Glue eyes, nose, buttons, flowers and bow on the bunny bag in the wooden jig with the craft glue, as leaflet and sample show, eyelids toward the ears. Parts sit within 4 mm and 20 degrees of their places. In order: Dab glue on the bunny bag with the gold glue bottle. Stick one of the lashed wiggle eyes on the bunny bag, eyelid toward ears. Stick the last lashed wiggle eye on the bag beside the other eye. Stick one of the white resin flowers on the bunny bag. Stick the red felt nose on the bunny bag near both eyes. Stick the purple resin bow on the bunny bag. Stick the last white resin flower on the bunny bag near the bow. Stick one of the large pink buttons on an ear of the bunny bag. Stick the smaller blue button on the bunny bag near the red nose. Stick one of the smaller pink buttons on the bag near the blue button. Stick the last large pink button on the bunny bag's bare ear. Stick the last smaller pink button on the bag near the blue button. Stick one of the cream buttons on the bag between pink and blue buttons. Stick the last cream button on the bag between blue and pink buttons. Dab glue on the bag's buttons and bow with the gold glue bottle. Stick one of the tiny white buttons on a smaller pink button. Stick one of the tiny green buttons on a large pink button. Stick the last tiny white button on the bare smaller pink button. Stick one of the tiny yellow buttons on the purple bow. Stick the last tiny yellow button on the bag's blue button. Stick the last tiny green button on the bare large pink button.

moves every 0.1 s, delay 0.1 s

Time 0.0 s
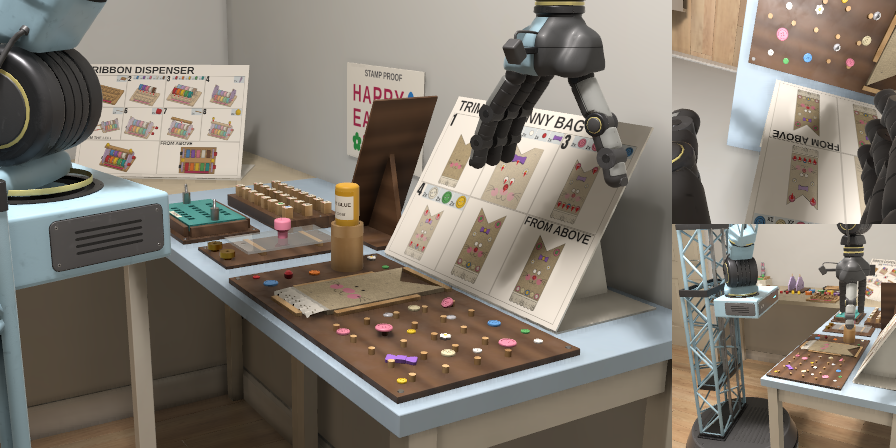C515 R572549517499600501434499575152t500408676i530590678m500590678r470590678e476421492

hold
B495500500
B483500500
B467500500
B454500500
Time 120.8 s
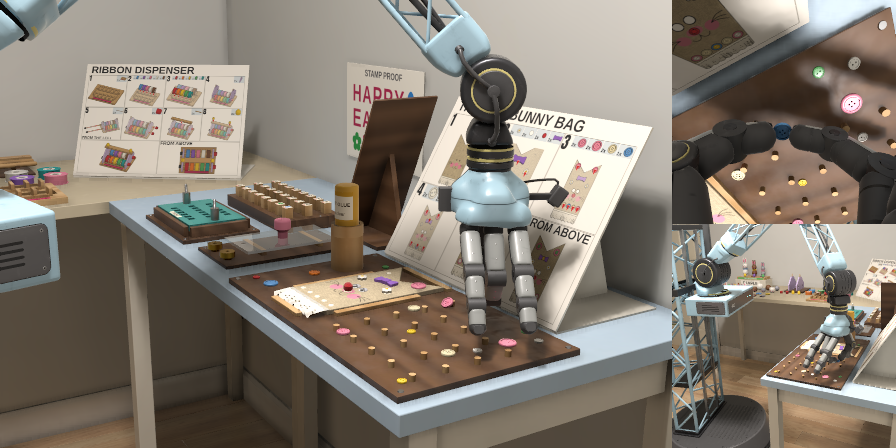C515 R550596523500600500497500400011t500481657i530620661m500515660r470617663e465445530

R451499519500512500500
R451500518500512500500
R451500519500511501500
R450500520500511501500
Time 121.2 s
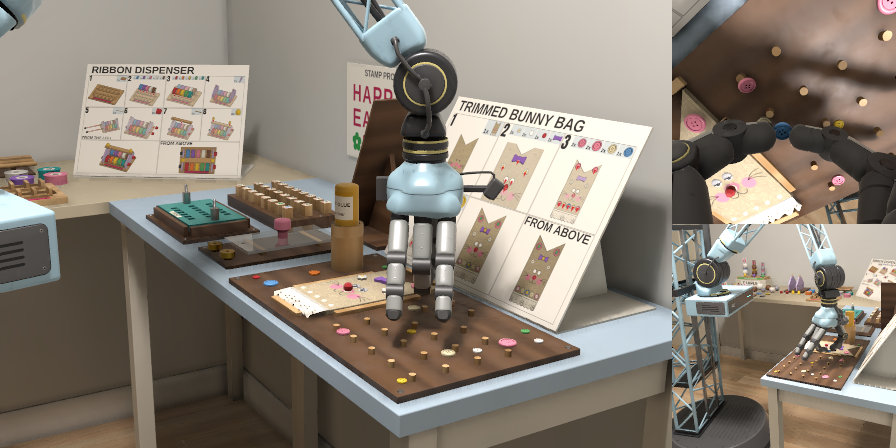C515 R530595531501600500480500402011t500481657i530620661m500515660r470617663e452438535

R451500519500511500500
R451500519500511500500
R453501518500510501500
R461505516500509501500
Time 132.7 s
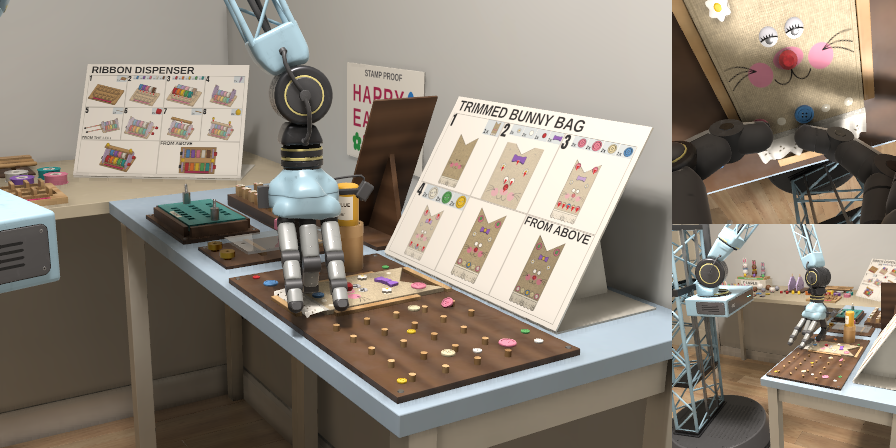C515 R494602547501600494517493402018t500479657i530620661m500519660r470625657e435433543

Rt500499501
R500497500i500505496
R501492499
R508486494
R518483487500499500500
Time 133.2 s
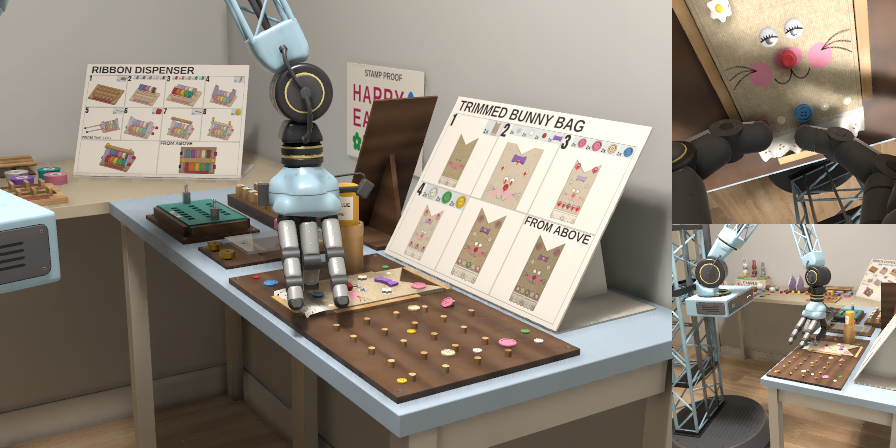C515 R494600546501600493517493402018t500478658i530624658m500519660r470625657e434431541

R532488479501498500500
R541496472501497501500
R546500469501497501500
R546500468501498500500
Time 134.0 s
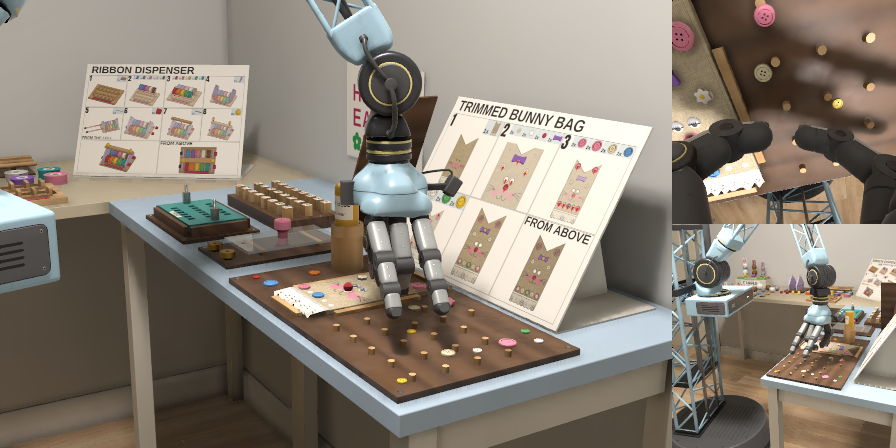C515 R528595524501600497523497403018t500478658i530625657m500519660r470625657e457437527

R546500469501498500500
R546501468501498500500
R545501469502497500500
R543504471
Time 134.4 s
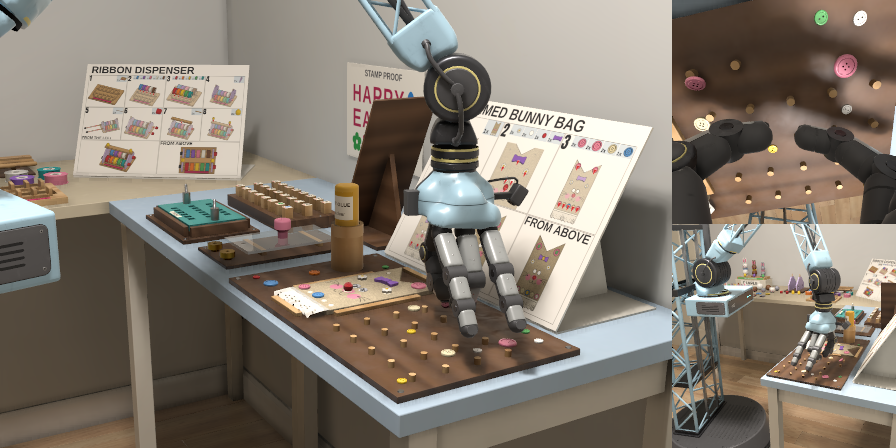C515 R547596511500600498527499404018t500478658i530625657m500519660r470625657e470443519

R532511478501499499500
R517518488
R506513496500499499500
hold
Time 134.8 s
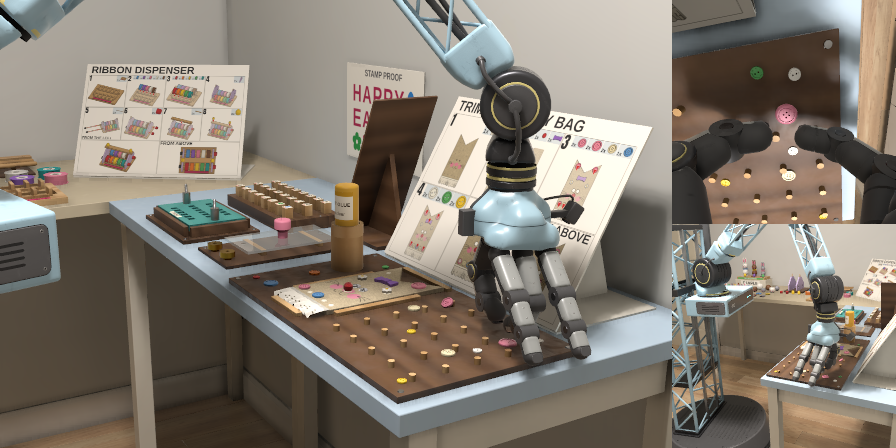C515 R559601503500600500529500404018t500478658i530625657m500519660r470625657e478450515

hold
hold
R501504500500503500500t500499500m500502500
R501508501500505500500t500498500m500503500
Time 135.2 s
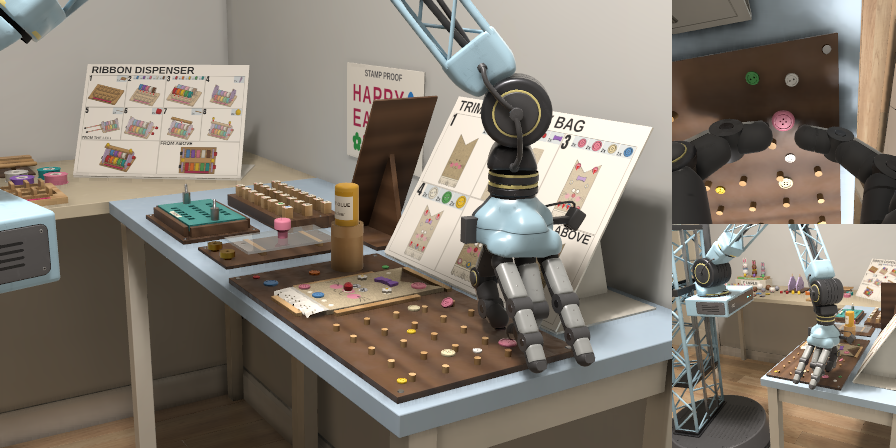C515 R559601503500600500529500404018t500478658i530625657m500519660r470625657e478450515

R501509501500504500500
R500507501
R500504500
R500503500
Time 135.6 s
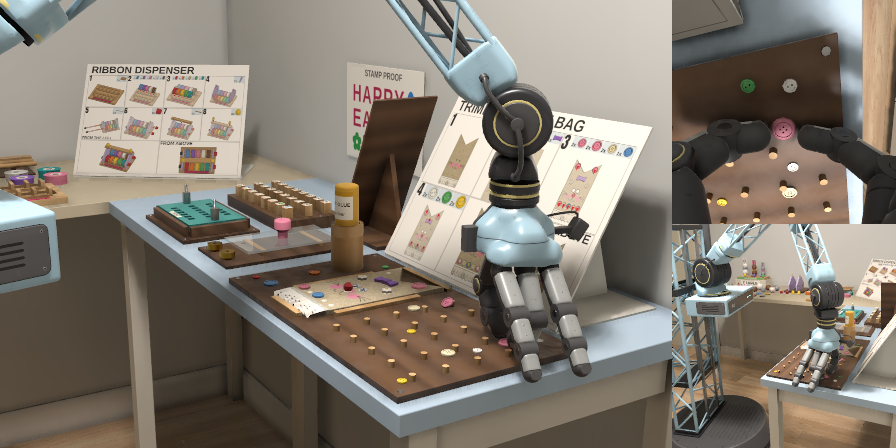C515 R559604503500600500525500403023t500476658i530625657m500522660r470625657e480452516

hold
Rt500499500
hold
R500501500
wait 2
Rt500503500m500497500
Rt500504500m500495500
hold
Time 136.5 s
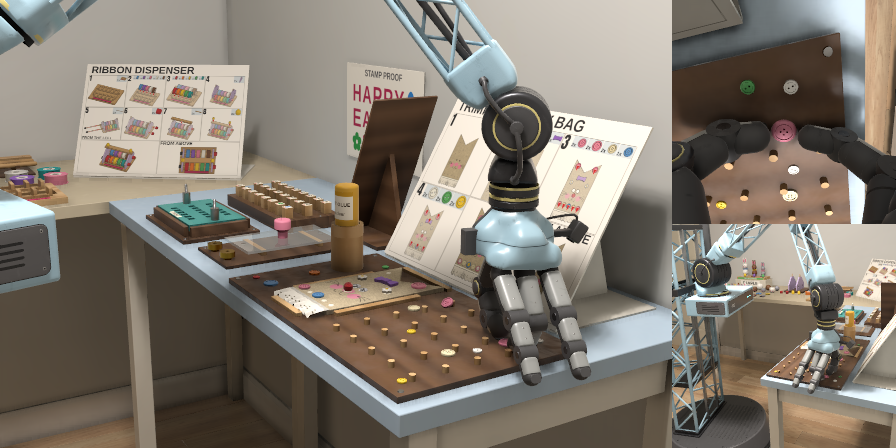C515 R559605503500600500525500403021t500477657i530625657m500521660r470625657e480452516

Rt500504501m500495501
Rt500499501m500499500
Rt500499500i500497502m500499499r500497503
Ri500496503r500495504
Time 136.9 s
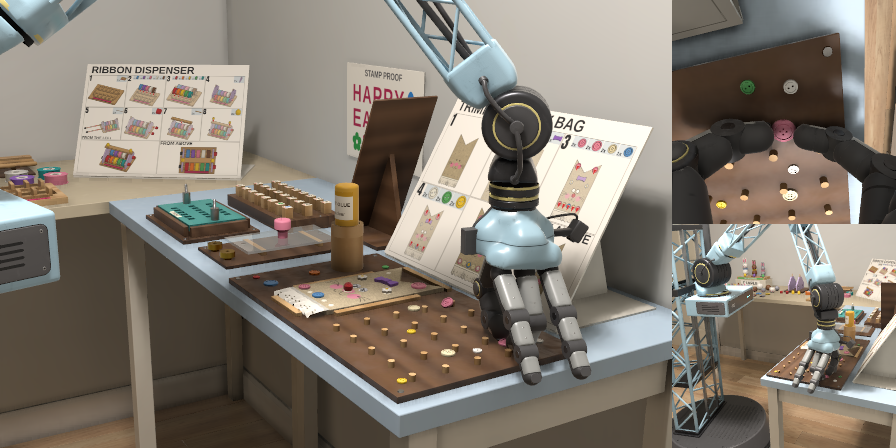C515 R559605503500600500525500403016t500479658i530625657m500518661r470625657e480452516

Ri500495504r500494505
Rt500501500i500495504m500498500r500495504
Rr500497503
hold
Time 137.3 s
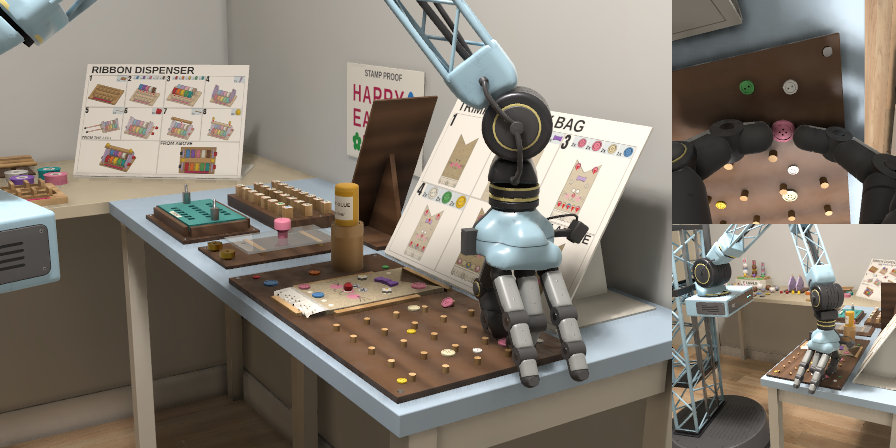C515 R559605503500600500525500403016t500479657i530619662m500518660r470619662e480452516

R500498500r500498501
R500494500i500499501
R499486502500501500500
R497477506500503500500
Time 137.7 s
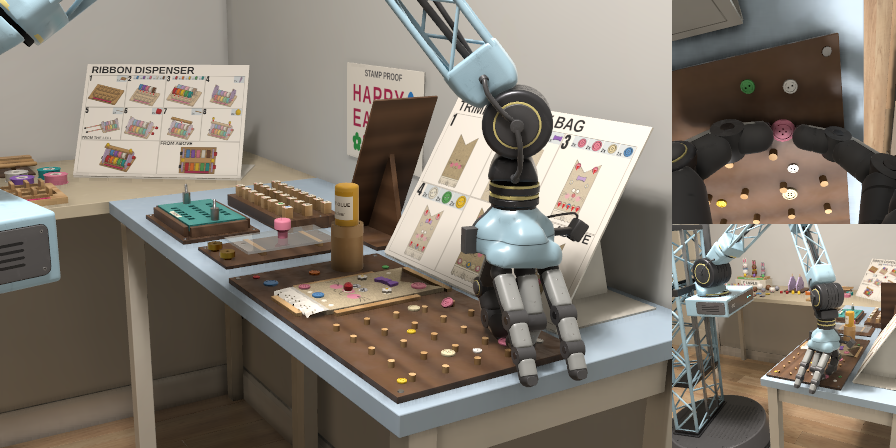C515 R559603503500600500525500403016t500479658i530617663m500517660r470616664e478451516

R491476518500508500500m500498499
R483485532500514500500
R479494544499519500500
R477498547499521500500
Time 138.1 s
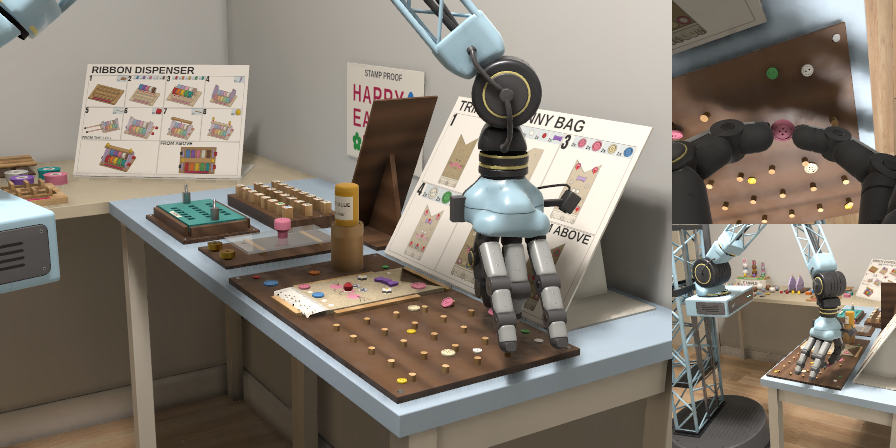C515 R554595513500600500510500400015t500479658i530617663m500517660r470616663e470446524

R477499547499521500500
R477500546499521500500
R477501547499521500500
R477500547499520500500
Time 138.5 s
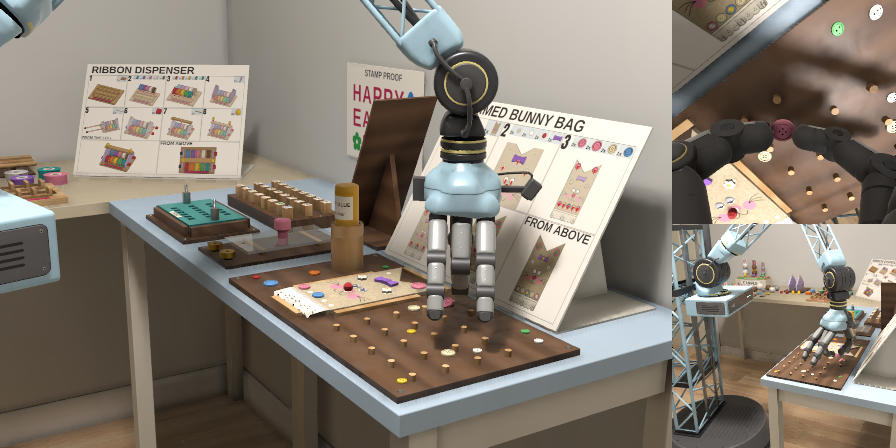C515 R544595533500600499478499402015t500479658i530617663m500517660r470616663e459447540

R477500546500520500500
R477500546500521500500
R477500547500521500500
R477500548499520500500e475506527
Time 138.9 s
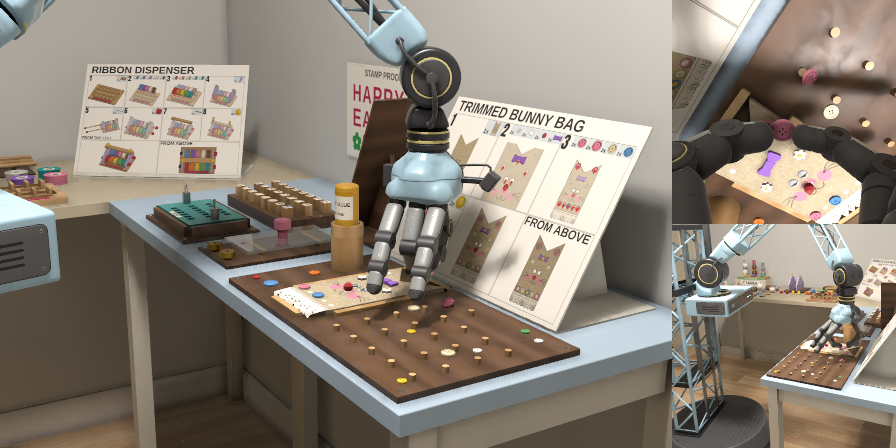C515 R535595552499600498450498414015t500479658i530617663m500517660r470616663e448449553

R479503542499518500500e479508524
R484507534500515500500e484510520
R489511522501510500500e492510515
R495513509e501509508
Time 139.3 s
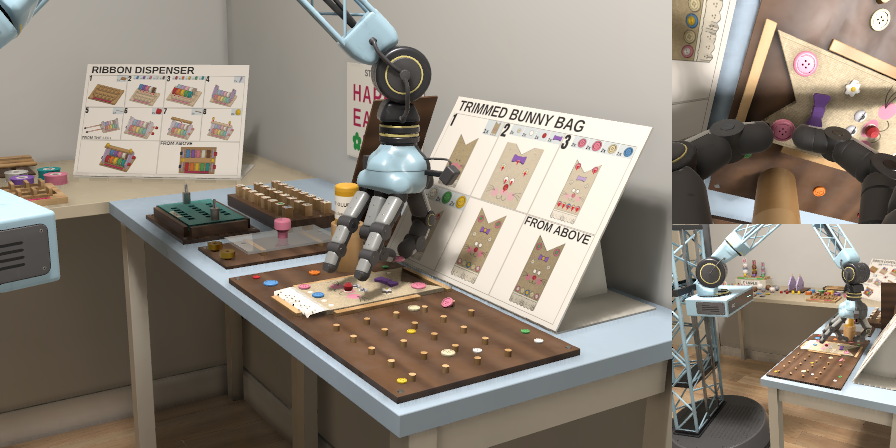C515 R527597569498600497430497429015t500479658i530617663m500517660r470616663e441452562

R499512501500501501500e505506503
Re504503500
hold
hold
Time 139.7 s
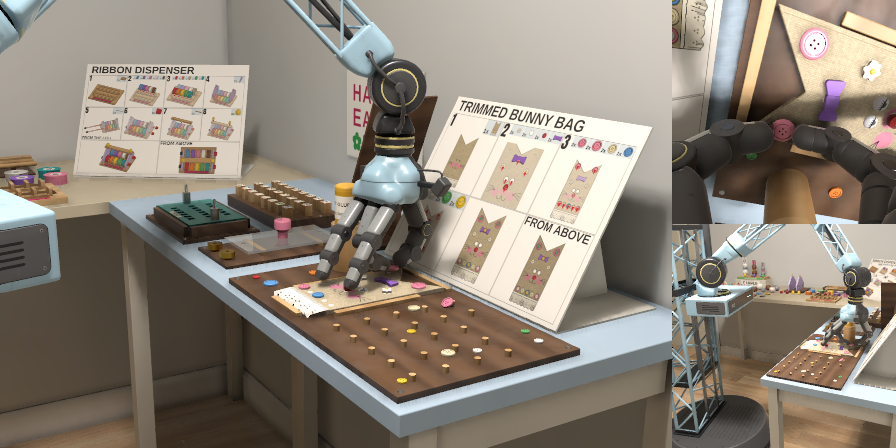C515 R526601570497600497428496430015t500479658i530617663m500517660r470616663e442454562

hold
R499501500
R498502500
R498503500
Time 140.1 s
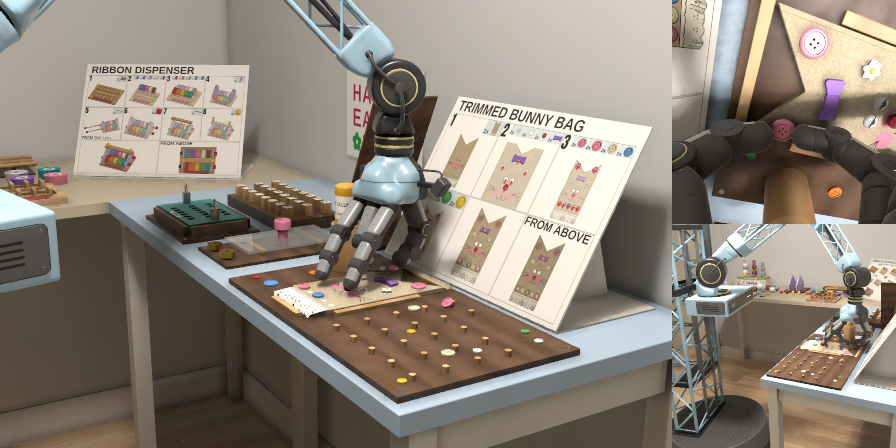C515 R525601570497600497428496430015t500479658i530617663m500517660r470616663e442454562

R499503500
R500503500
R500503500
hold
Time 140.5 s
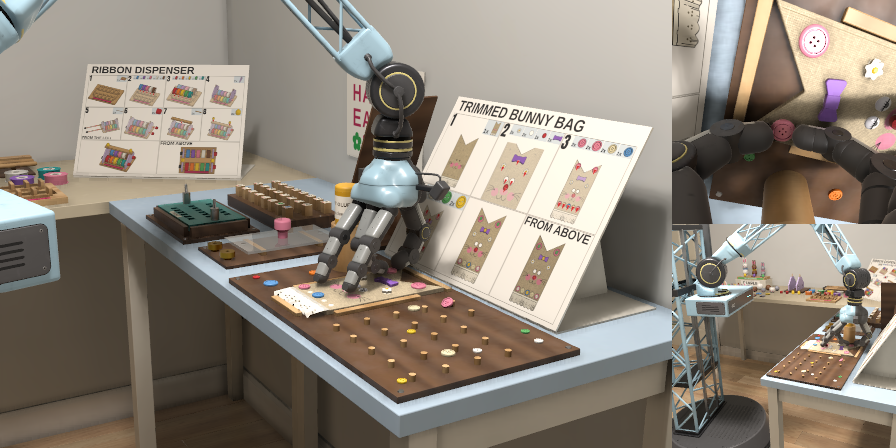C515 R525602570497600497428496430015t500479658i530617663m500517660r470616663e443455563

hold
hold
Rm500499500
R500499500t500500499m500500501
Rt500499500m500501500
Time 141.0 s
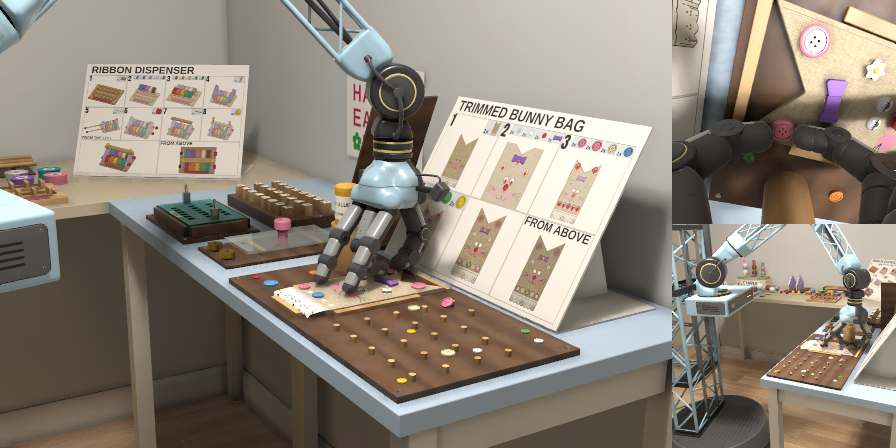C515 R525602570497600497428496430016t500479658i530617663m500517660r470616663e443455563

R500499500
R500496500t500498500i500501499m500503499r500501499
R499493498t500497500i500504497m500504500r500505497
R492493492499500501500i500506495m500504500r500506496
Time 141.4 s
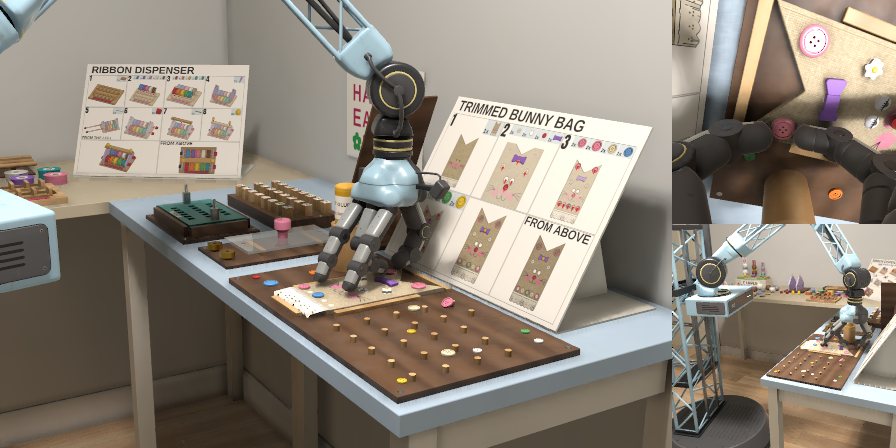C515 R525601570497600497428496430019t500477657i530618663m500520660r470618662e442454562

R485496486498500502500i500506495r500505496
R488500489r500502498
R496503495499500501500i500503498r500504496
R501505499r500505496
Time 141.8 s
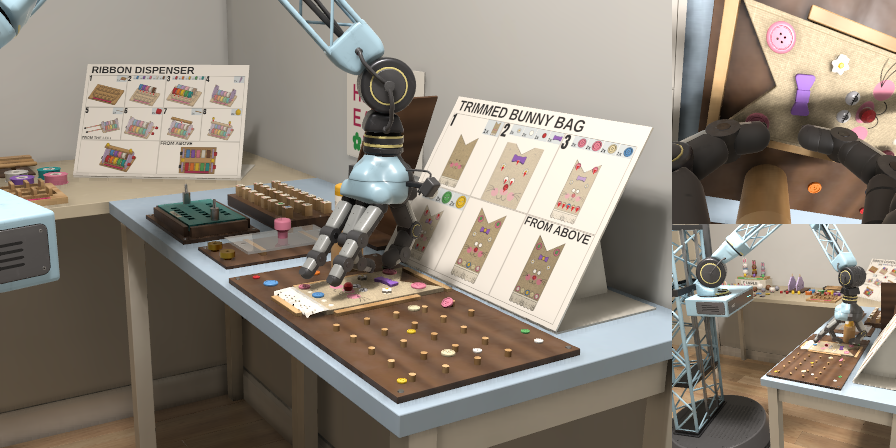C515 R521601566496600496429494430023t500476657i530624658m500522660r470620661e440452562

R501505500
hold
Rt500500501r500501499
hold
hold
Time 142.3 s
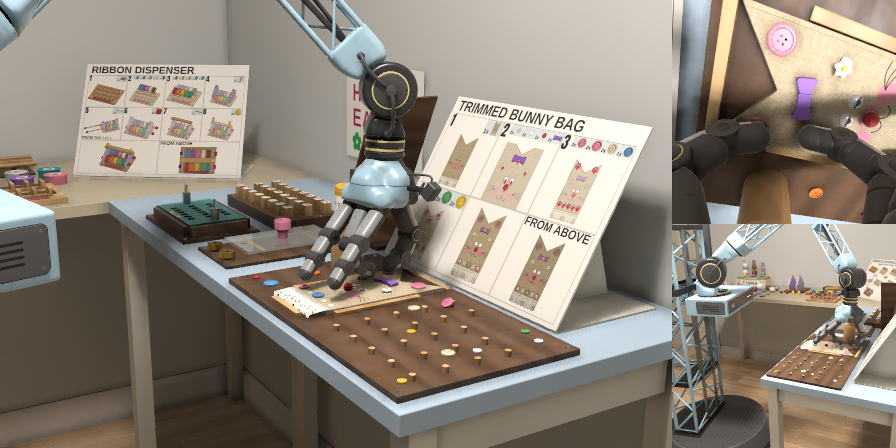C515 R521602566495600495429494430023t500476657i530625657m500522660r470624657e441453562

R500497500
R500492499500498500500
R505486493500490500500
R512483485500480500500
R519488477501470500500
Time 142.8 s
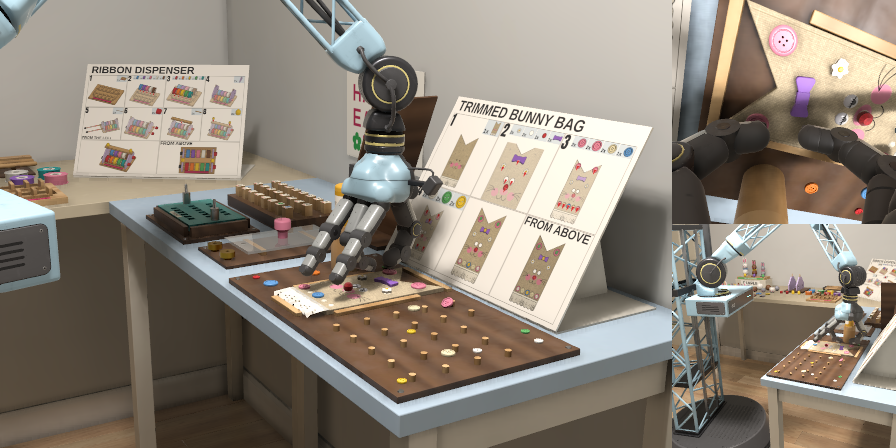C515 R522598564496600495436494424024t500475658i530625657m500522660r470624657e441449558

R522495472502462500500
R524499469502459500500
R525499469502458500500
R524500469502458500500
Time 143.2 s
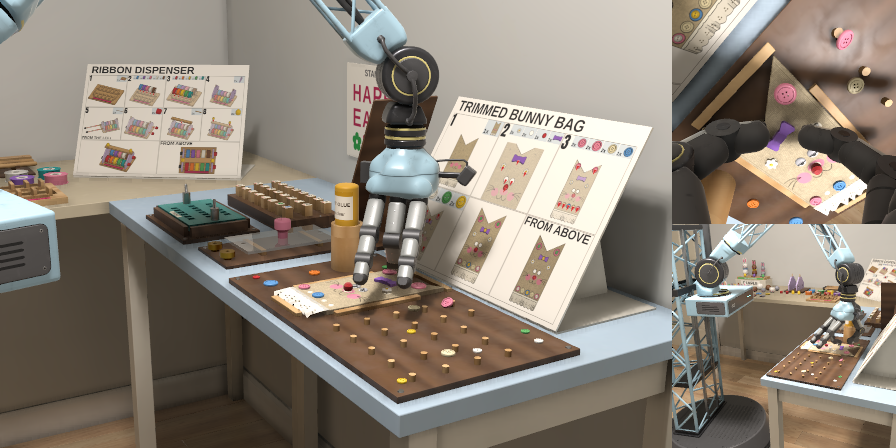C515 R532595552499600496485496401024t500475658i530625657m500522660r470624657e452445544

R524501469502459500500
R523503471502461501500
R518509478502470501500
R511514485501481500500
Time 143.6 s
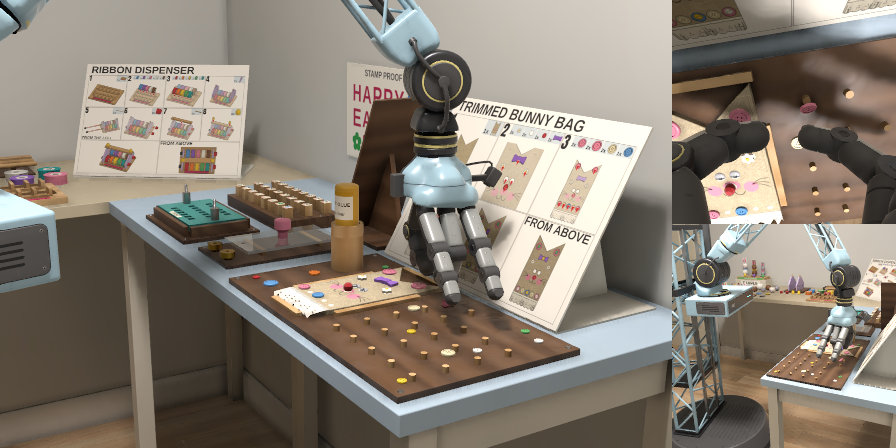C515 R542596540500600499543499410024t500475658i530625657m500522660r470625657e464444530

R504511493500491500500
hold
hold
R500499500500502499500
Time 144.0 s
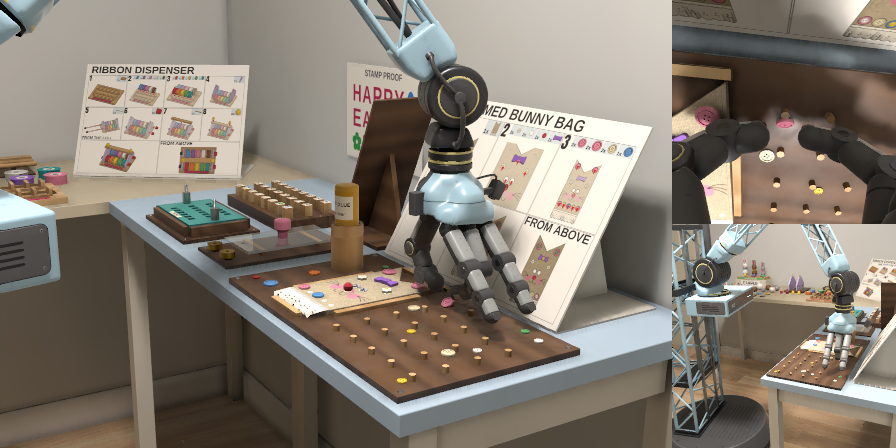C515 R544600537500600500554500416024t500475658i530625657m500522660r470625657e467445528

R501501499501508499500m500499500
R502502498501514500500t500501499i500498502m500498499r500497502
R502504498500511500500t500501500i500500499m500499500r500500499
R501506500i500499500m500499499r500500499
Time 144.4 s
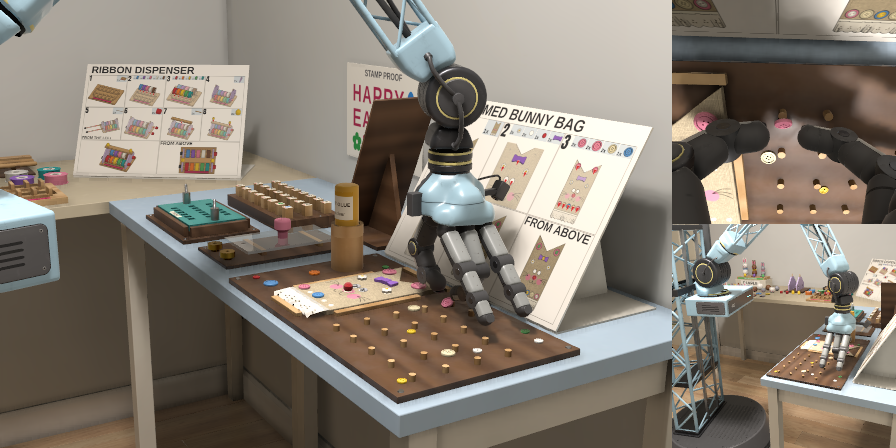C515 R544600536500600501542501409022t500476658i530624657m500521660r470623659e467446529

R499507500t500501500i500498501m500499500r500499502
R499506500i500499500r500499502
R500504500m500499500r500497503
R500503500i500507494m500500501r500502499
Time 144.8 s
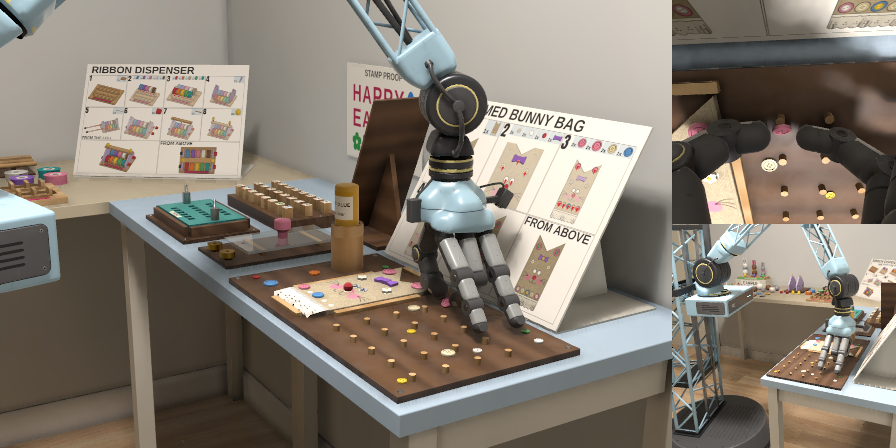C515 R544603537500600500541500409021t500476658i530617664m500520660r470623659e468448530

Rt500501500i500507494m500499500r500499500
Ri500508493r500503497
Ri500504496m500498499r500501500
Rt500501500i500505496m500500501r500503498
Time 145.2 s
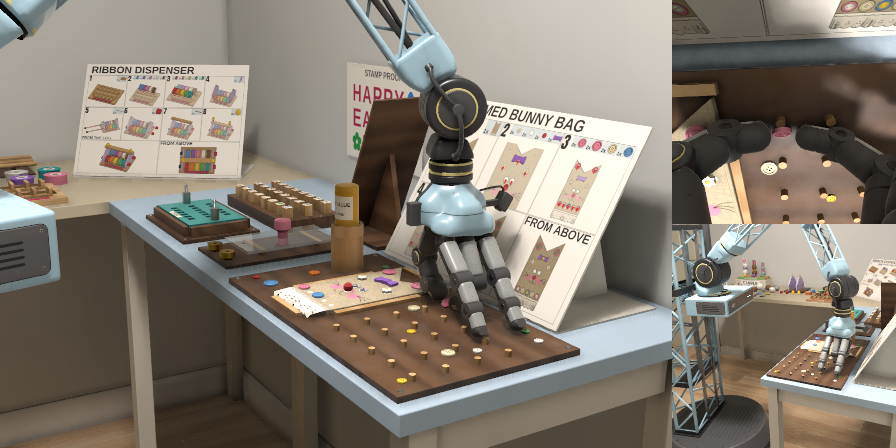C515 R544604537501600500541500409019t500477658i530620661m500520660r470623658e468448530

Rt500502500m500499500
Rt500505500m500496501
Rm500495500
Rt500504500m500495500
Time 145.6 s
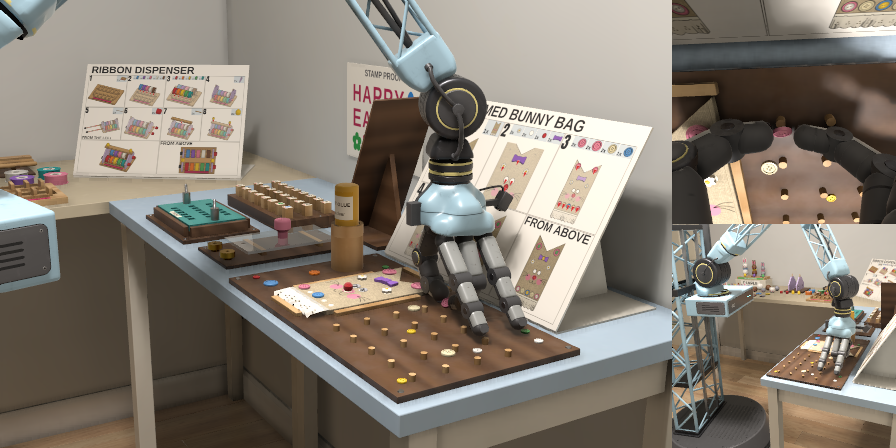C515 R544604537501600500541500409013t500480658i530622659m500517660r470625657e468448530

Rt500504500m500495500
Rt500499500m500498499r500499501
Ri500499500r500497502
Ri500499501r500496503
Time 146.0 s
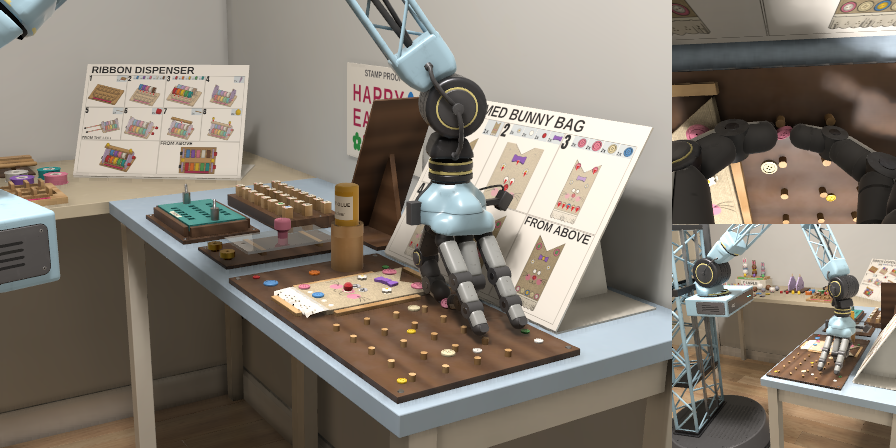C515 R544604537501600500541500409011t500481658i530622660m500515661r470624658e468448530

Rt500500499i500499501
Ri500501499m500499499r500495504
hold
R500499500t500501500m500498499
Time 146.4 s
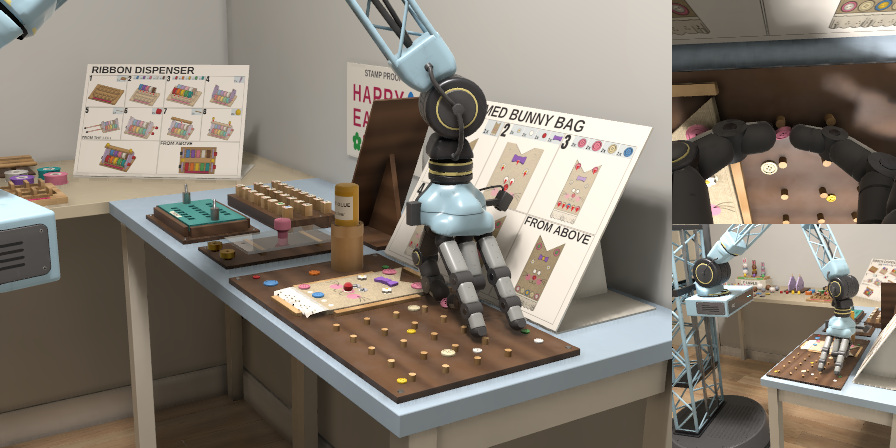C515 R544604537501600500541500409011t500481657i530620661m500515660r470619662e468448530

R500495500i500498501
R499490500500498500500i500497502r500499501
R491482501500492500500i500497502
R481478502500482500500
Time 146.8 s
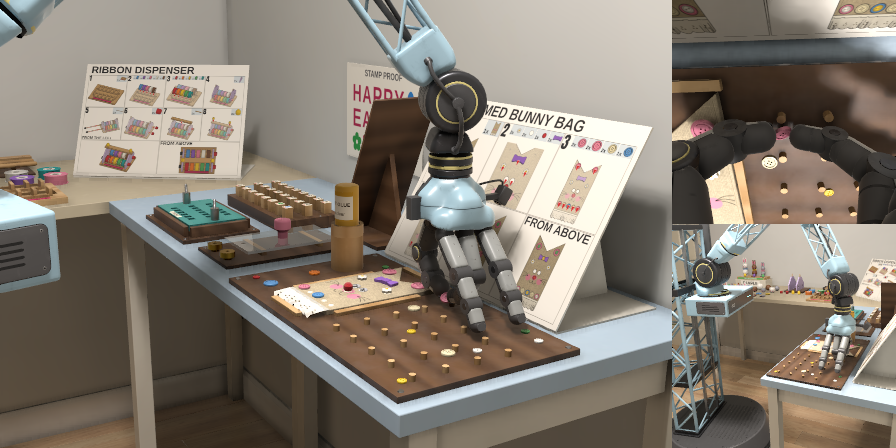C515 R543600537501600500545500411011t500481658i530617663m500515660r470617663e465445529

R466482505500468501500i500499501
R453493506499455501500
R447499507499450501500
R446500507500449501500
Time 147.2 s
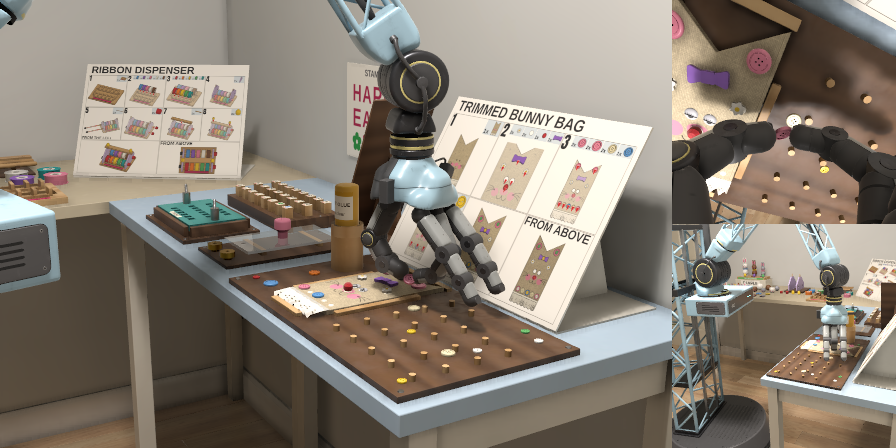C515 R525595539501600500587499451011t500481658i530617663m500515660r470617664e457434522

R447499507500449501500
R447500506500449501500
R446500507500449501500
R446500507500449501500
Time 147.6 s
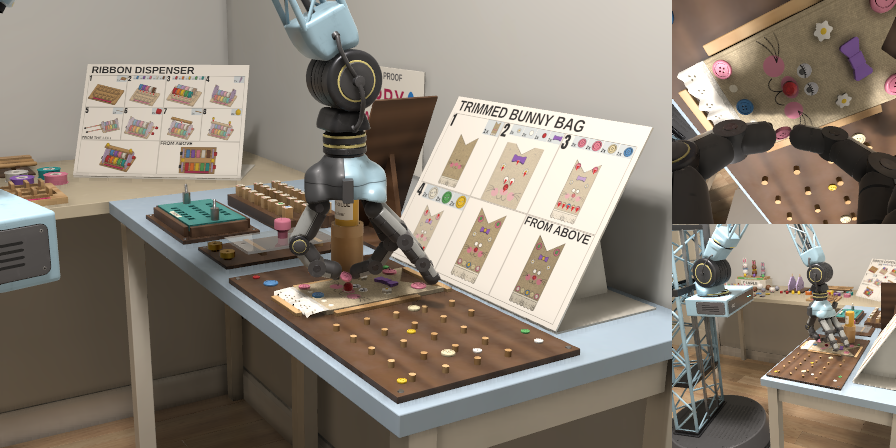C515 R503595542501600500597499524011t500481658i530617664m500515660r470617664e451427514

R447500507499449501500
R449500506499449501500
R459500503500449501500
R471500498500450501500
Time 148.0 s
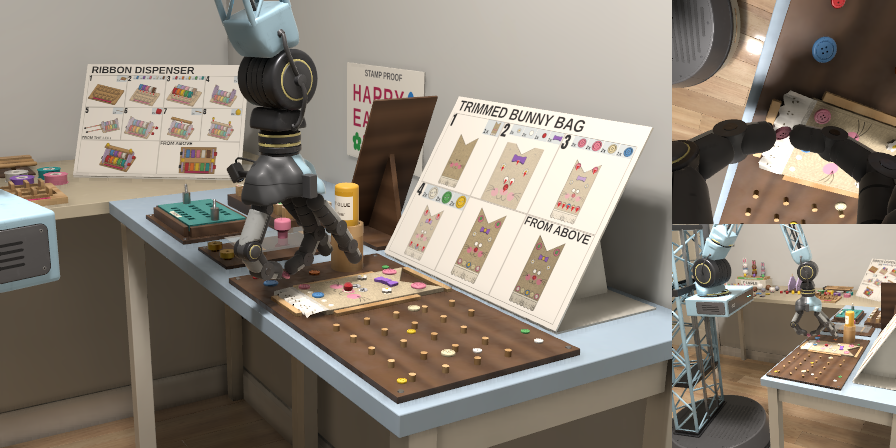C515 R483595544501600500554499584011t500481658i530617664m500515660r470617664e445422510

R484500494500450501500
R495500492500449501500
R506500489500449500500
R512501486500450500500
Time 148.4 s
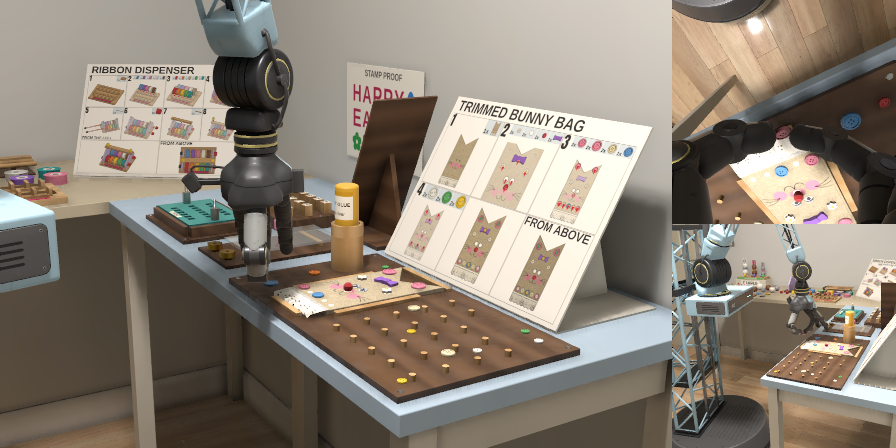C515 R479595540501600500482500598011t500481658i530617664m500515660r470617664e449422501

R516501485500452500500
R520500484500453500500
R522500485500454500500
R522500485499455500500
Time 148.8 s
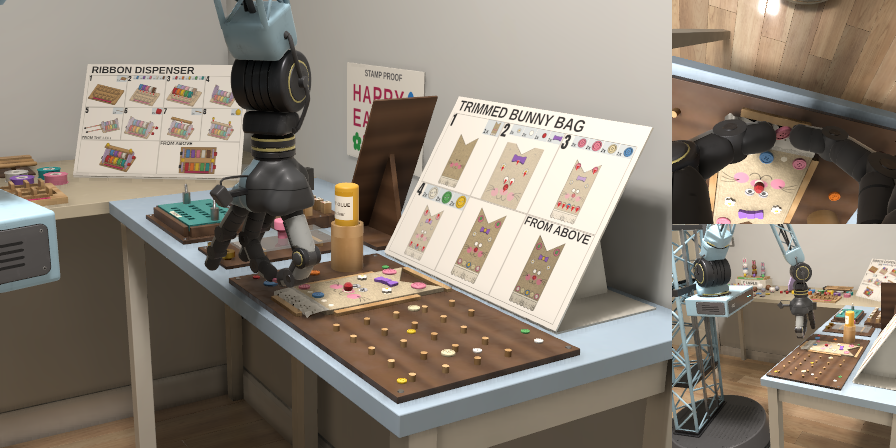C515 R487595534500600501423500563011t500481658i530617664m500515660r470617664e457425487

R521500485500456499500
R521500485500456499500
R521500485500456499500
R521501486500457499500
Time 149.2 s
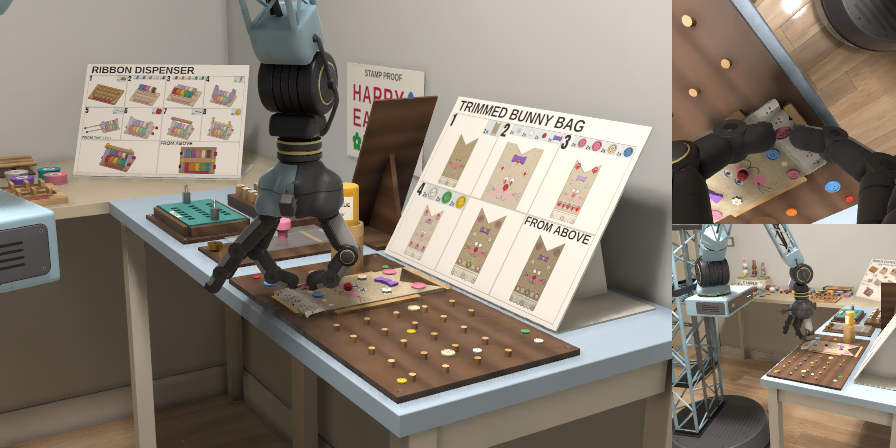C515 R496595527500600500400500503011t500481658i530617664m500515660r470617664e464430472

R520502486500458499500
R518507487500462500500
R516513489500468500500
R509516493500480499500
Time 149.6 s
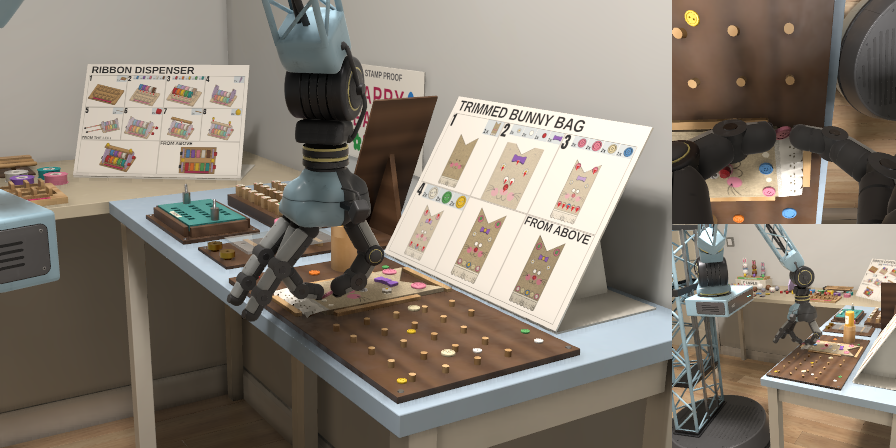C515 R504598522500600500414500449011t500481658i530617664m500515660r470617664e471438459

R503514498
R499508501
hold
R500500499
